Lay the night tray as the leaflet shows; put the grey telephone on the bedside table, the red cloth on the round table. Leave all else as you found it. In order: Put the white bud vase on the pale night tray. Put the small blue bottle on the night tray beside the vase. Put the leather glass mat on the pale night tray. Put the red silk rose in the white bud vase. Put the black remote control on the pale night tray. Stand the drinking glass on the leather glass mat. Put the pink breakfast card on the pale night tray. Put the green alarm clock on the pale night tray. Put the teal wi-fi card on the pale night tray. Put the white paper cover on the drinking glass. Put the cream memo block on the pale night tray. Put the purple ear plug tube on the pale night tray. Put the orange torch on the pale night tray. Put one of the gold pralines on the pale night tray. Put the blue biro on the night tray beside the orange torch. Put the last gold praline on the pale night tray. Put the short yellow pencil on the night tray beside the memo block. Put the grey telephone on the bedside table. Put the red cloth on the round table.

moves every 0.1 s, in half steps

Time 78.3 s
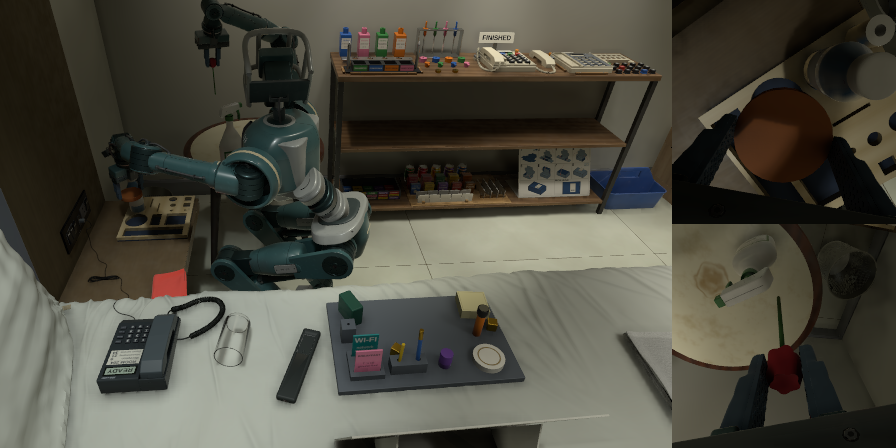C536 R391652704487596525412500453027e456634726 L318750637489599508562500578078e366677572

L500500500
hold
L500506500
L500516498
L500530498
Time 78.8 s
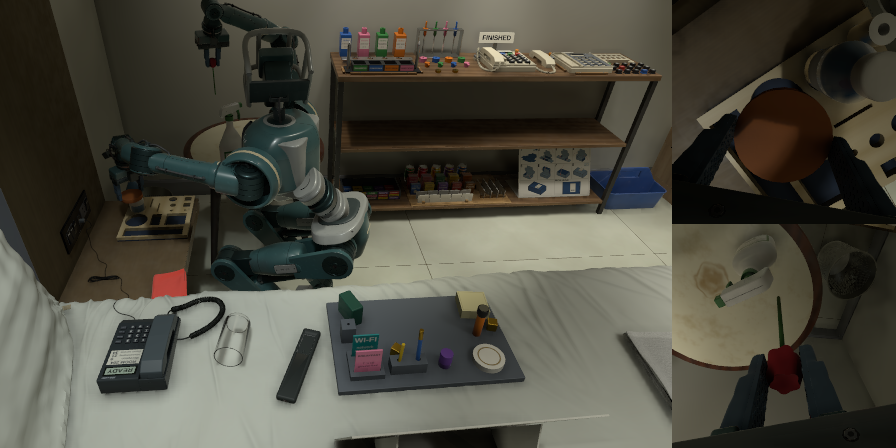C536 R391652704487596525412500453027e456634726 L318752636489599508562500578078e366678573

L498542498
L498548498
L499552496
L498552498
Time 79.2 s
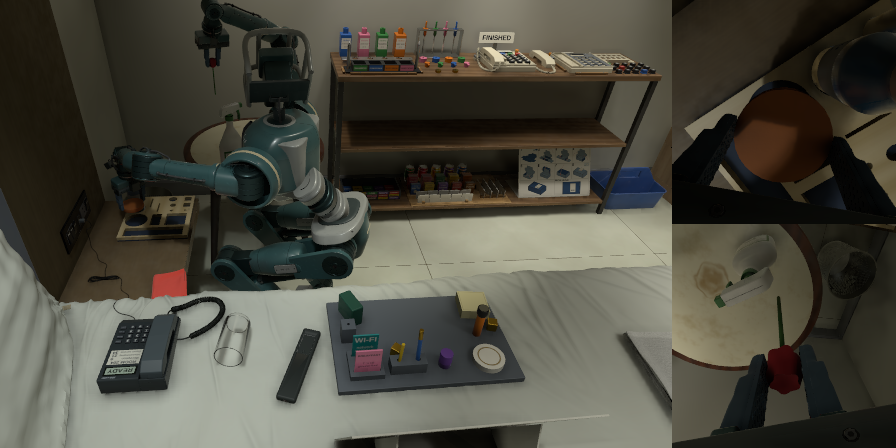C536 R391652704487596525412500453027e456634726 L317763636489599508562500578078e366685573

L500552500e501530513
L500548500e503522513
L500542500
L500534500
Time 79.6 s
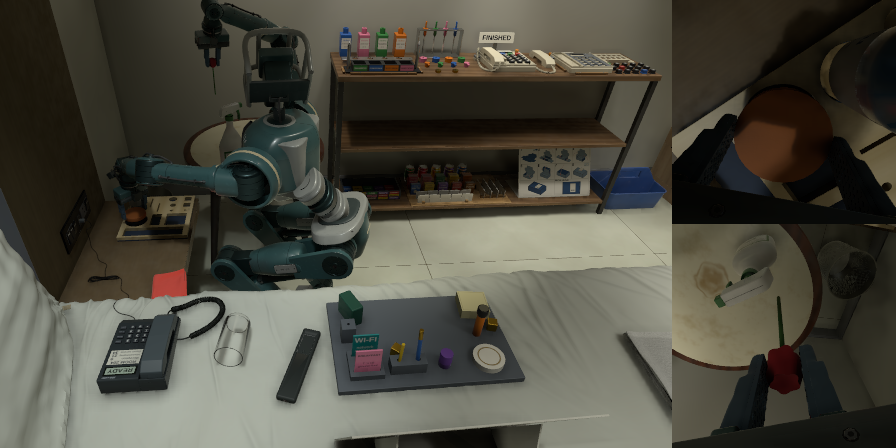C536 R391652704487596525412500453027e456633726 L317773636489599508562500578078e366690576

L500524500
L500512500
hold
hold
hold
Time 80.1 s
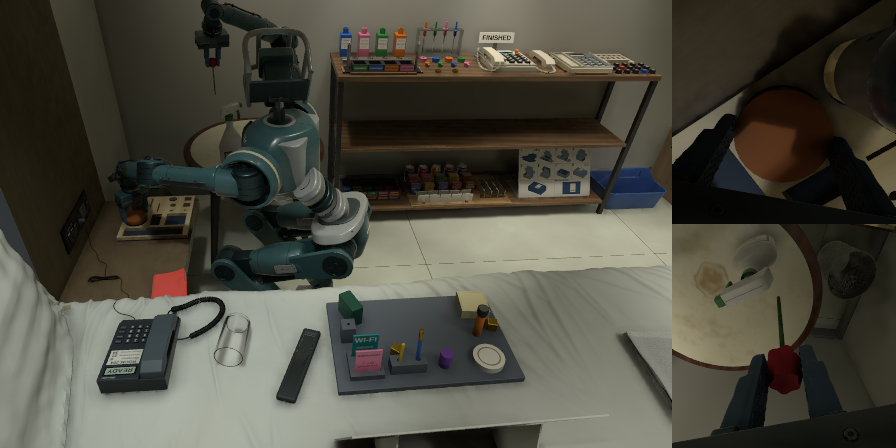C536 R391652704487596525412500453027e456634726 L318775636489599508562500578078e367693576

hold
L500500500
L500504500
L500508500
L500510500
L500512500
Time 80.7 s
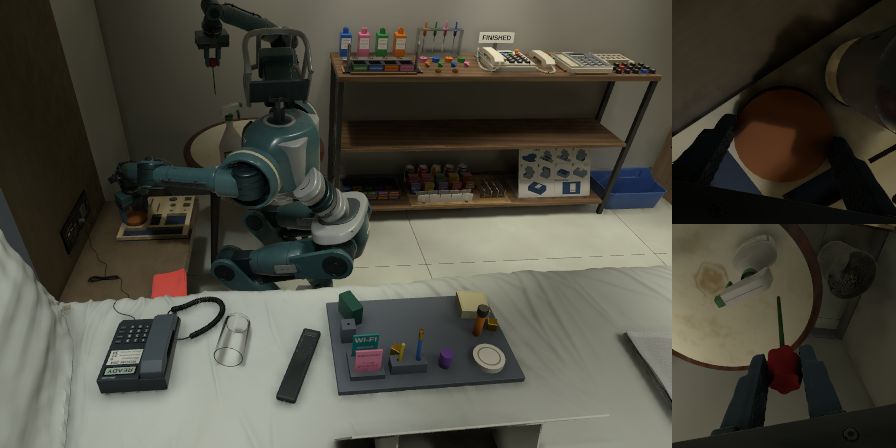C536 R391652704487596525412500453027e456634726 L318777636489599508562500578078e367694577

L500512500
L500508500
L500504500
hold
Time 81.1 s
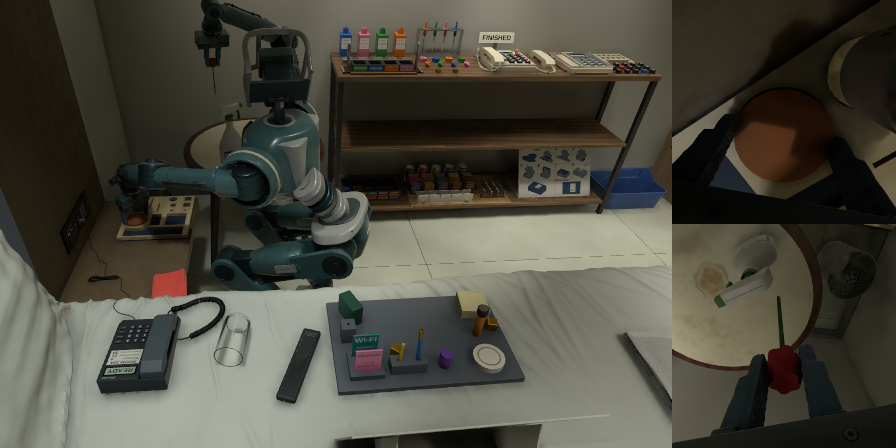C536 R391652704487596525412500453027e456634726 L318779636489599508562500578078e367695577

hold
hold
L500500500500500500510
L500500500500500500507
hold
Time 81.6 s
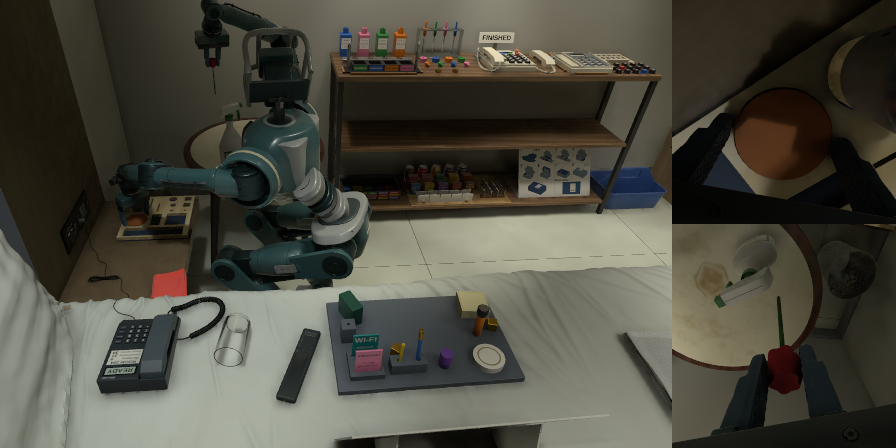C536 R391652704487596525412500453027e456634726 L318779636489599508562500578085e367695577

hold
L500498500
L500494500
L503482497
L510466490500500498500
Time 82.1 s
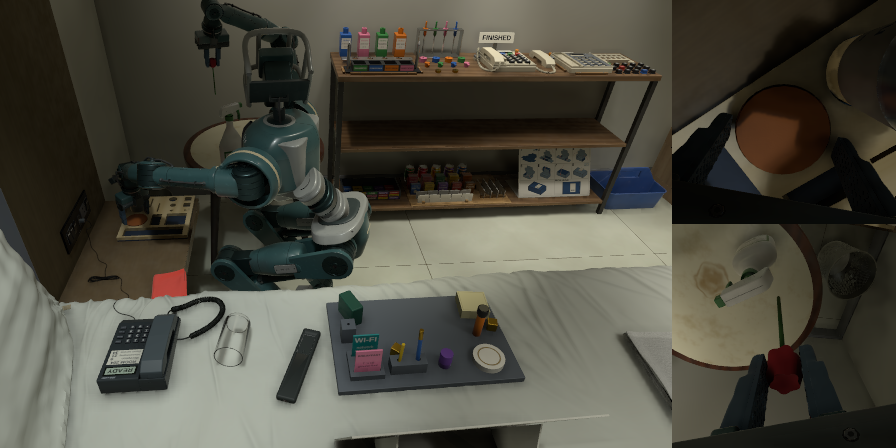C536 R391652704487596525412500453027e456634726 L318776635489599508562500578085e367694576

L520448482
Re502500500 L530436474498502498500e490436451
L538426465497502497500e493430447
L544420460497502497500e499430440
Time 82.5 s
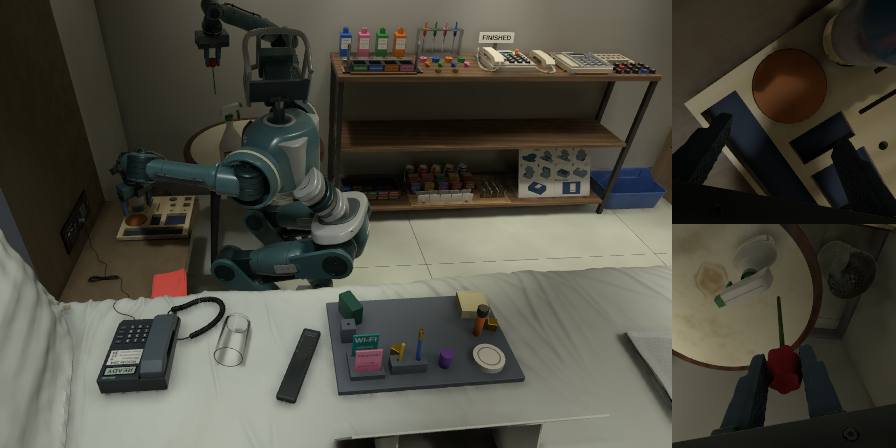C536 R391652704487596525412500453027e456633726 L324764630490599508563500578085e365682566

L546418459497502497500e505430440
L548418459497502495500e511434441
L548416457497502495500e515440442
L548418459497502495500e518444445
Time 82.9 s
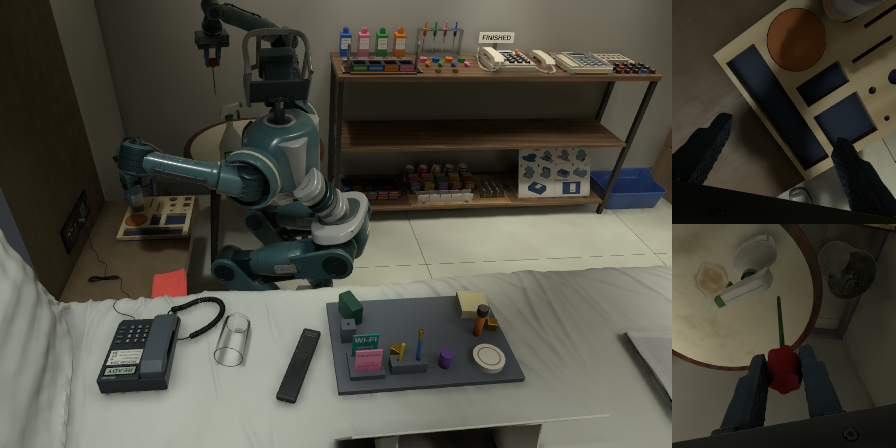C536 R391652704487596525412500453027e456634726 L335744621492600506564500577085e367667553

L548418459
L548416459497502497500
L546416459497504495500
L548416459497504495500e531456454
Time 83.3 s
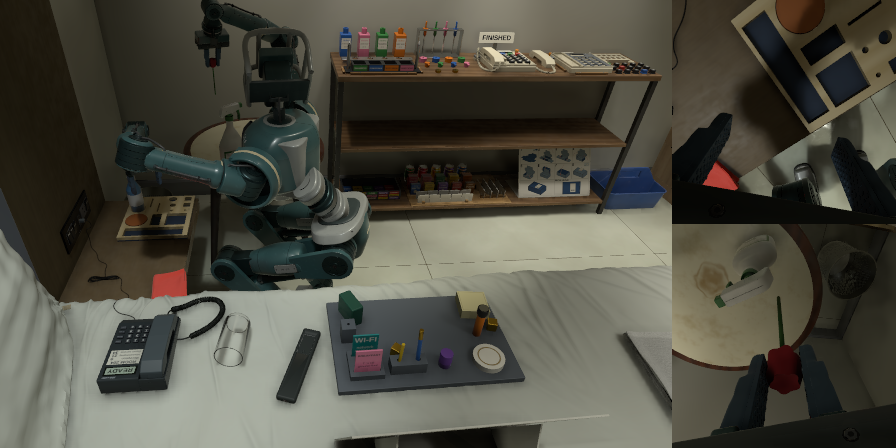C536 R391652704487596525412500453027e456633726 L345726612495600505566500575085e372657542

L548418459497502495500
L546418459497502497500
L546418459497502497500
L548416459497502495500e535468461
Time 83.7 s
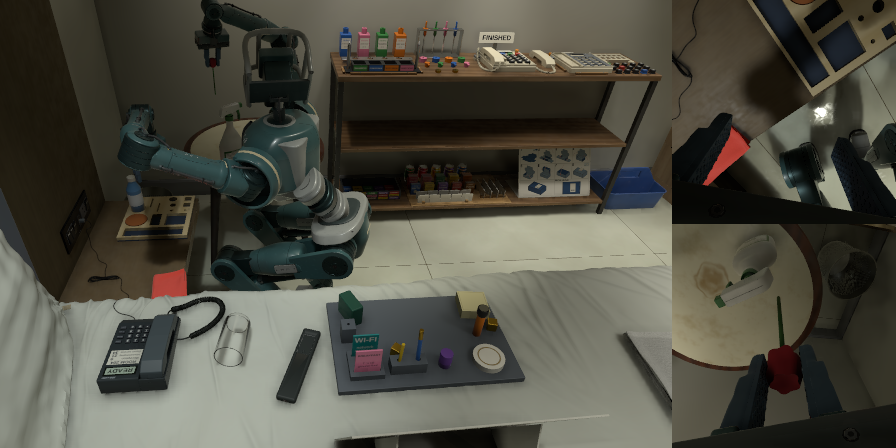C536 R391652704487596525412500453027e456633726 L356709604496600503567500574085e379649532

L548416459497502495500e536468465
L545416461497502495500e536472465
L543422462497502497500e535478471
L541428464497502497500e532482474
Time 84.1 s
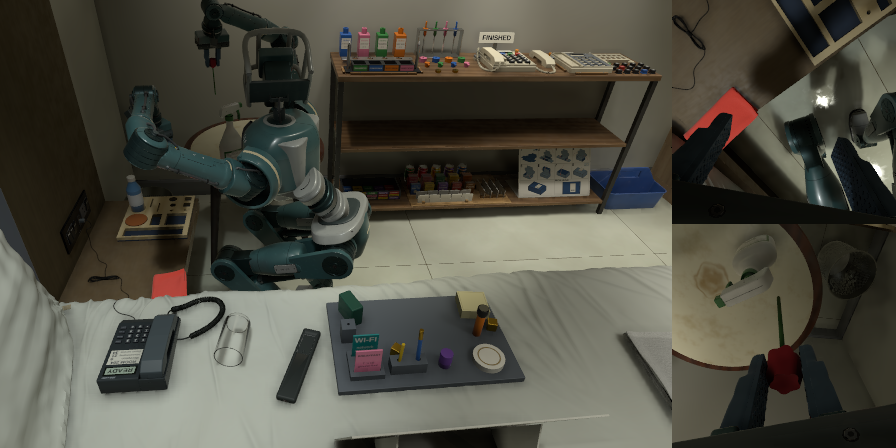C536 R391652704487596525412500453027e456633726 L365694596498600501568500573085e387643524

L535442471497502497500e525486481
L523458480e517488487
L513476488
hold
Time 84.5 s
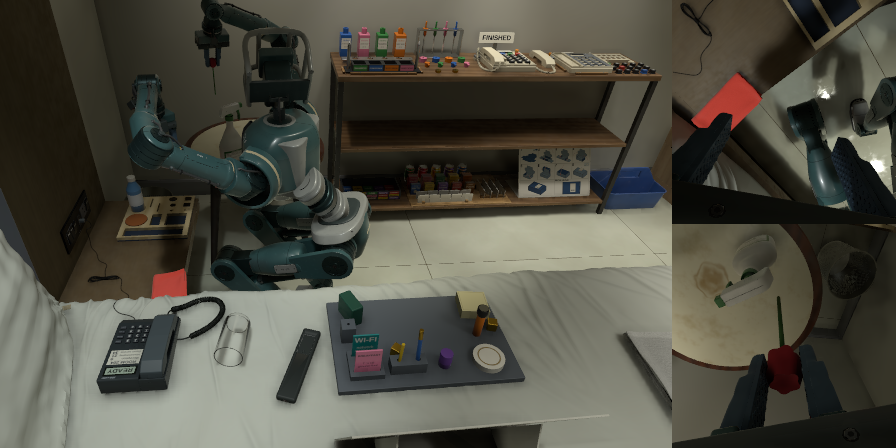C536 R391652704487596525412500453027e456633726 L370684591499600500569500573085e392641520

hold
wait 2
L500500500 B500500501
B498500510
B495500525
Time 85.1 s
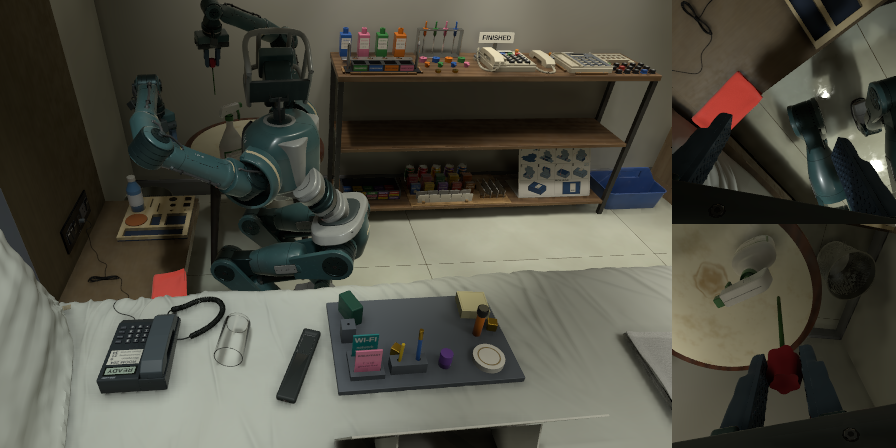C536 R391652704487596525412500452027e455633725 L371684590500600500568500573085e393641520

B492500542
B490500556
B489501565
B489501567
